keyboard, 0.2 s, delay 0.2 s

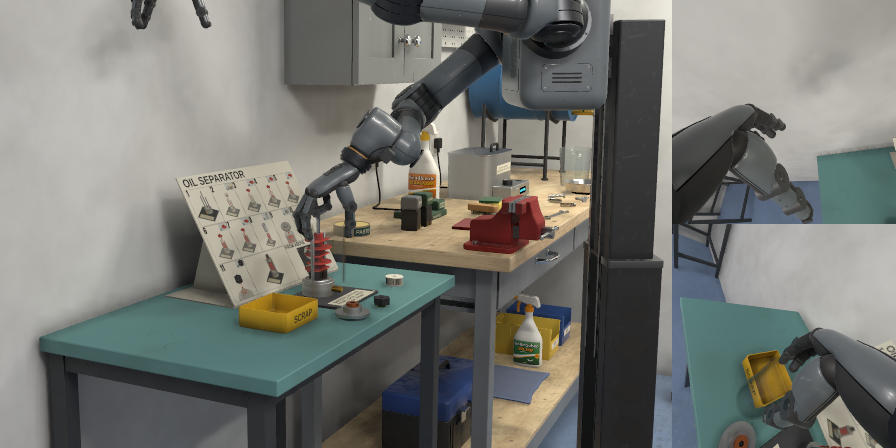R -16 318 1717, 1 100 0, -97 1 -22, 61, tips 17 7 123, 27 84 124, 6 84 124, -13 42 56. L -299 -78 1692, 0 100 -2, 100 0 -2, 96, tips 17 13 122, 29 -106 123, 6 -107 125, -18 -107 121. Base. Camera 502, 0 17 98, 100 0 0

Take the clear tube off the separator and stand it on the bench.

R> d1 f29 s3 x15
